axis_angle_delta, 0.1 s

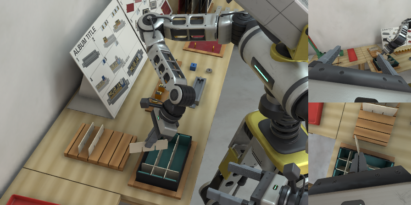R 400 -87 99, 45 -5 -89, -12 -99 0, 1. L 356 286 356, 67 -73 -14, -74 -62 -28, 110. Base. Camera 687 748 1051, -25 -71 -66, -95 31 4

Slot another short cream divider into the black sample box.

right position: -1.4 1.3 -0.1; rotation: -0.05 0.01 -1.00 10.0; gripper: 0.0
left position: 0.0 0.0 0.0
base: 0.0 0.0 0.0
